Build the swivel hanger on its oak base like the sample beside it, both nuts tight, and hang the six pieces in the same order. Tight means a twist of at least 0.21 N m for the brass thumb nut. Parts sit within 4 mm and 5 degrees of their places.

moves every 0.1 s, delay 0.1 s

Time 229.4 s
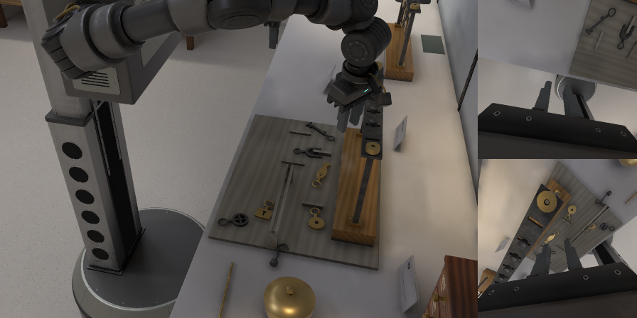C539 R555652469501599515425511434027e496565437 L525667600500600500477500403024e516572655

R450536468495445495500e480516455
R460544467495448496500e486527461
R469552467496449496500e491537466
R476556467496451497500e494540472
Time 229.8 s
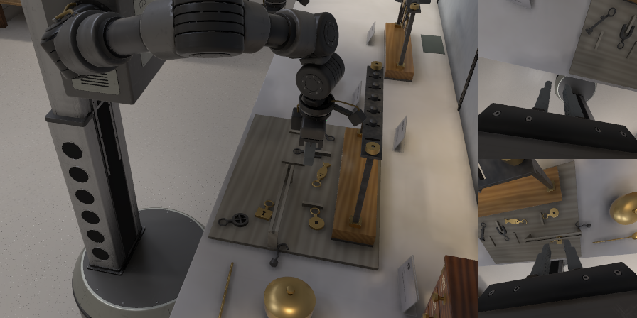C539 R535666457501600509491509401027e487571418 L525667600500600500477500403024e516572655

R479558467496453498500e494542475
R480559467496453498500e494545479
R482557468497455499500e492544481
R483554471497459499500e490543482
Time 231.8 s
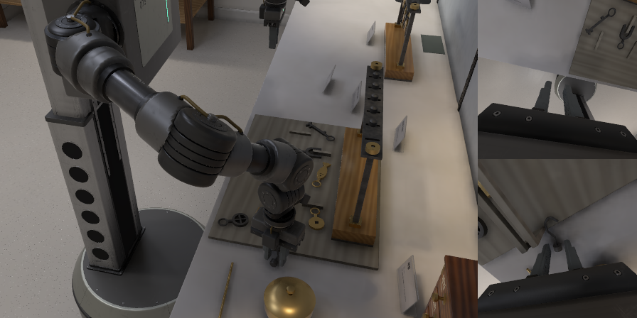C539 R520721434500600500587500450027e482614404 L525667600500600500477500403024e516572655

R499505500
R500502501
R501500500
R501500500499500500497
R500500500
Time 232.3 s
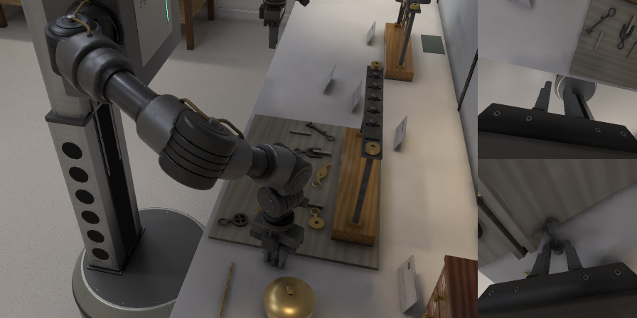C539 R520723434500600500587500450027e483616404 L525667600500600500477500403024e516572655

hold
R500500500500500500497
hold
R500500500501500500497
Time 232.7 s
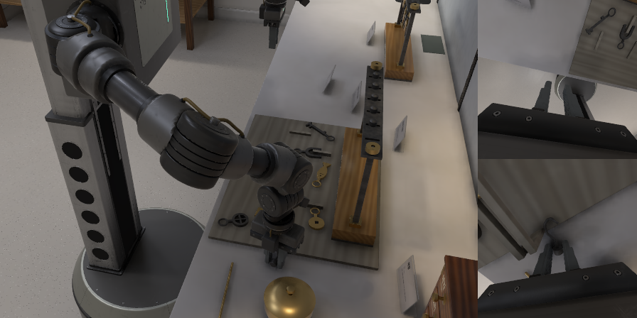C539 R520723434500600499587500450021e483616405 L525667600500600500477500403024e516572655

hold
R500500500500500500497
hold
hold
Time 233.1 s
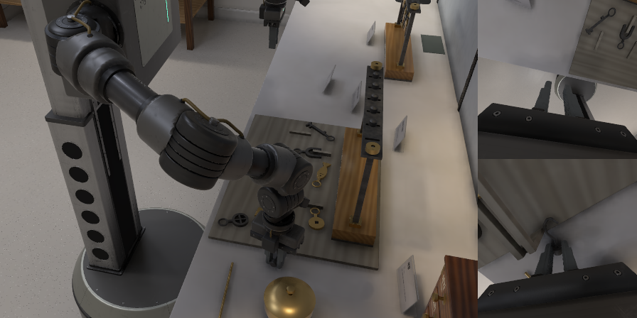C539 R520723434500600500587500450017e483616404 L525667600500600500477500403024e516572655

hold
hold
R500484500
R500466500
R501447501500502500500
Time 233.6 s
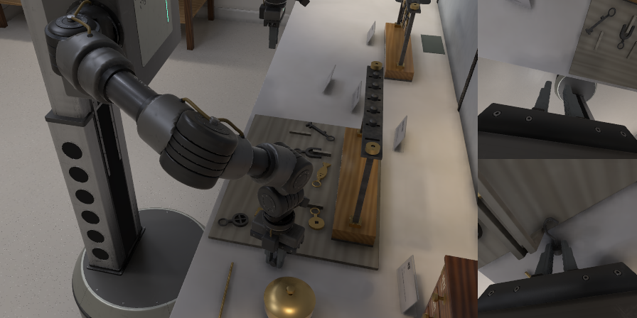C539 R520722434499600500587500450017e483615404 L525667600500600500477500403024e516572655

R503439504500506500500
R512438513500517500500e503462504
R521444522500528501500e514467516
R530449531500539501500e522473525
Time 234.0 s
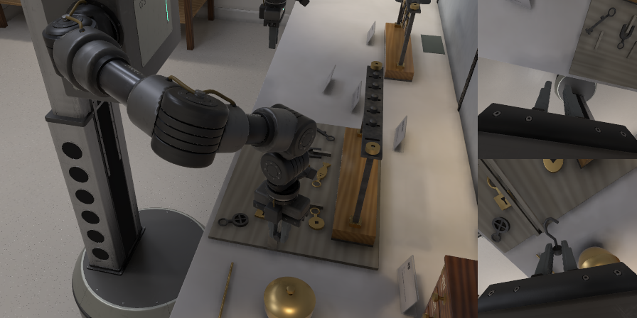C539 R522699436500600500581499442017e481601402 L525667600500600500477500403024e516572655

R535452536500545500500e527469535
R537457539500549500500e528467541
R538460541500552500500e528468547
R539467542500554500500e527474551
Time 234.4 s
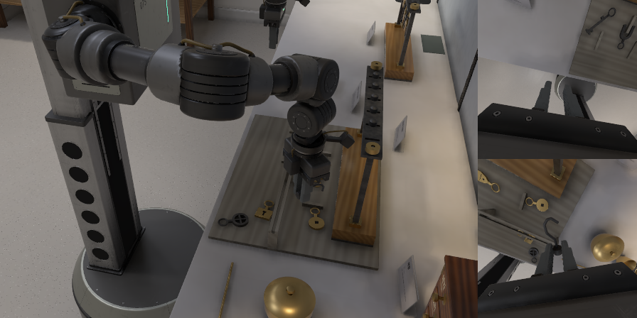C539 R536680449500600500535500406017e491588415 L525667600500600500477500403024e516572655

R539473541500554500500e526483552
R537479537500548500500e522487550
R532483529500539500500e517493543
R529484515500524499500e512495535
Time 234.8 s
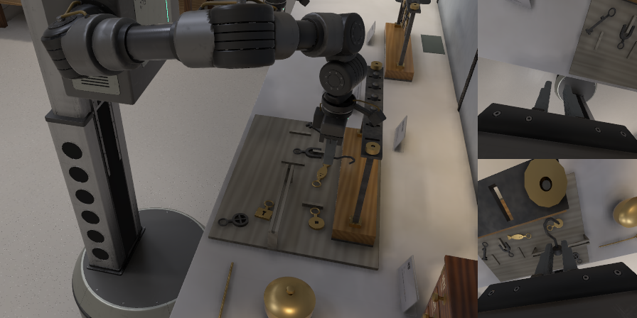C539 R551668465499600500464500407017e501580435 L525667600500600500477500403024e516572655

R527483504500512499500
R519479498
R508477498
R503475499500500500500e496480510
